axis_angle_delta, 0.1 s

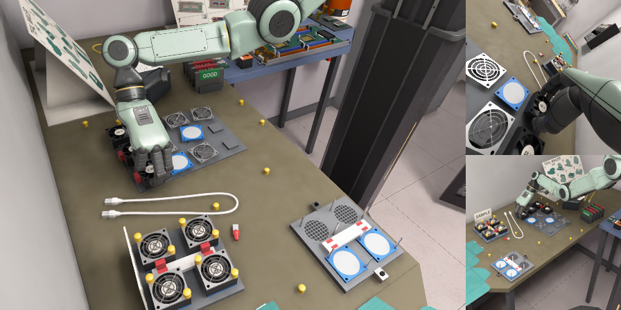R 694 -119 40, 17 -1 -98, 3 100 0, 54, tips 20 20 148, 31 93 150, 9 93 149, -13 48 74. Base. Camera 889 398 594, -48 -55 -69, -79 61 5

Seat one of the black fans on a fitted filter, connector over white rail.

position: 0.0 0.0 0.0; gripper: 3.9; thumb: 0.1 1.6 -0.2; index: -0.1 -1.0 -0.1; middle: -0.1 -0.9 -0.1; ring: 0.0 0.1 -0.3
